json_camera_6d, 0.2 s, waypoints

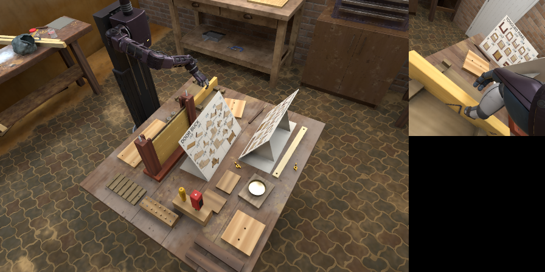R -9 -340 1752, 8 64 76, 83 39 -41, 45, tips 13 11 104, 20 68 105, 5 68 105, -8 34 56, -18 33 50. Base. Camera 1232, -8 -64 -77
{"arm": {"position": [-0.009, -0.340, 1.752], "rotation": [0.557, -0.662, 0.501, 0.827, 0.387, -0.407], "gripper": 0.045, "thumb": [0.013, 0.011, 0.104], "index": [0.020, 0.068, 0.105], "middle": [0.005, 0.068, 0.105], "ring": [-0.008, 0.034, 0.056], "little": [-0.018, 0.033, 0.050]}, "base": [0.000, 0.000, 0.000]}

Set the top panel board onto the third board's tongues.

{"arm": {"position": [-0.008, -0.335, 1.759], "rotation": [0.556, -0.665, 0.498, 0.827, 0.388, -0.406], "gripper": 0.045, "thumb": [0.013, 0.011, 0.104], "index": [0.020, 0.068, 0.105], "middle": [0.005, 0.068, 0.105], "ring": [-0.008, 0.034, 0.056], "little": [-0.017, 0.032, 0.050]}, "base": [0.000, 0.000, 0.000]}
